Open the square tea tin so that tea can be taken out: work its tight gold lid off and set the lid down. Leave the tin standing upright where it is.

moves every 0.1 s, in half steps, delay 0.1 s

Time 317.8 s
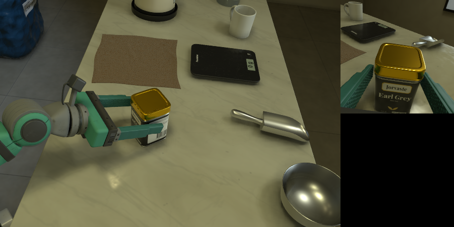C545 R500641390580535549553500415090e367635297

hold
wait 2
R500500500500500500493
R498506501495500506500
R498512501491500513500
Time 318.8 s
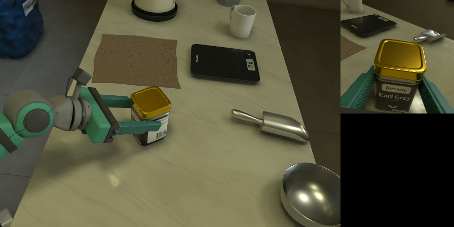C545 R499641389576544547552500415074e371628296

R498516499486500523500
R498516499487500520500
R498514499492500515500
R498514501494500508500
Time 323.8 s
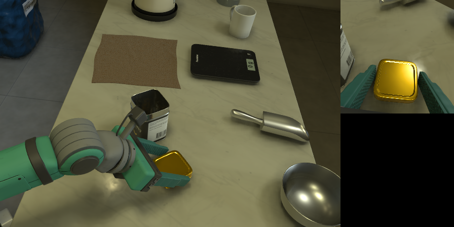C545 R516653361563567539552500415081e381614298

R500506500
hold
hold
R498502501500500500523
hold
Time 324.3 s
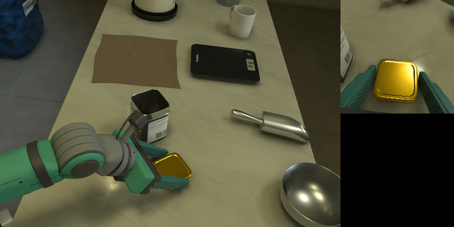C545 R516656361563567539552500415081e381614298

R501500502
hold
R497488497
R489468493
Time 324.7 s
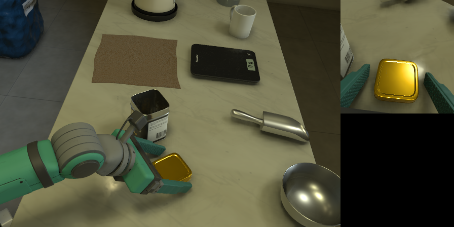C545 R516656362563567539552500415104e381615298

R477442486
R467420479
R456410471
R449408469
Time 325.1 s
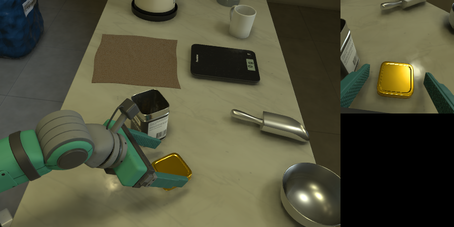C545 R511645359563567539552500415104e378609294

R451418469
R460434476
R475456485
R489482493
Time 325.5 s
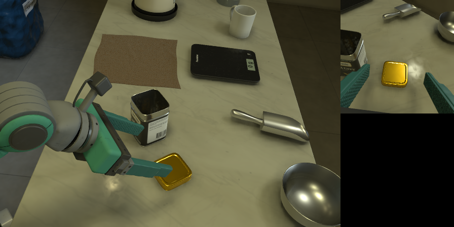C545 R502629353563567538552500415104e370600287

R499496498
hold
hold
hold
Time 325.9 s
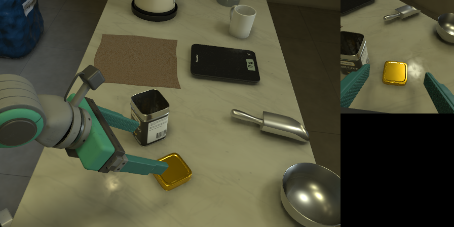C545 R500625352563567539552500415104e369599286

hold
hold
hold
hold
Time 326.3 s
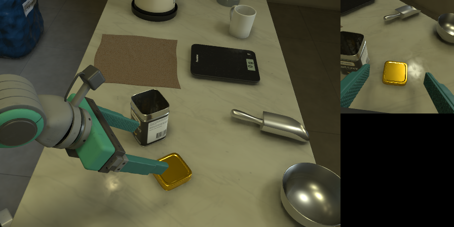C545 R500625352563567539552500415104e369599286

hold
hold
hold
hold
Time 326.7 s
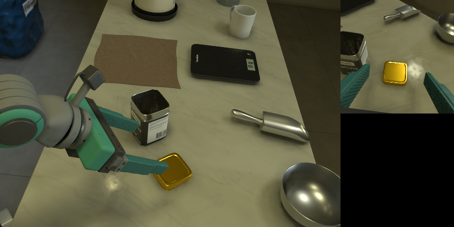C545 R500625352563567539552500415104e369599286

done
